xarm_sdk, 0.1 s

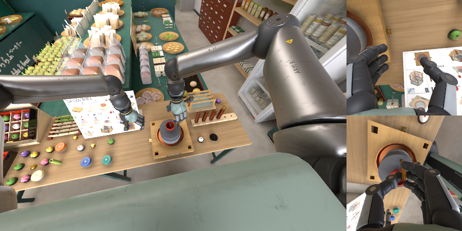R 464 -107 238, -12 -5 -99, -93 -34 13, 5, tips 0 -12 145, 23 4 145, 0 10 147, -23 3 145. L 499 151 187, -1 0 -100, 18 98 0, 67, tips 0 43 145, 23 -41 146, 0 -42 147, -23 -41 146. Base. Camera 126 -13 802, 54 -11 -84, -19 -98 0
right.set_servo_cartesian([464.2, -107.3, 237.8, 172.6, -0.6, -69.8])
right.set_gripper_position(33)
right.move_thumb(0.0, -12.2, 144.5)
right.move_index(23.0, 3.7, 145.5)
right.move_middle(0.0, 10.4, 146.9)
right.move_ring(-23.0, 3.1, 145.5)
left.set_servo_cartesian([498.9, 151.1, 187.2, -179.9, -0.4, 169.6])
left.set_gripper_position(450)
left.move_thumb(0.0, 42.7, 144.9)
left.move_index(23.0, -41.3, 146.4)
left.move_middle(0.0, -41.8, 146.9)
left.move_ring(-23.0, -41.2, 146.4)
base.move(0.0, 0.0, 0.0)

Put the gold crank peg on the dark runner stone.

right.set_servo_cartesian([464.4, -107.8, 232.8, 172.7, -0.6, -69.8])
right.set_gripper_position(0)
right.move_thumb(0.0, -7.6, 142.6)
right.move_index(23.0, 4.4, 145.5)
right.move_middle(0.0, 2.7, 144.0)
right.move_ring(-23.0, 3.8, 145.5)
left.set_servo_cartesian([498.9, 151.1, 187.3, -179.9, -0.4, 169.6])
left.set_gripper_position(451)
left.move_thumb(0.0, 43.0, 144.9)
left.move_index(23.0, -41.1, 146.7)
left.move_middle(0.0, -42.0, 146.9)
left.move_ring(-23.0, -40.9, 146.7)
base.move(0.0, -0.1, 0.0)
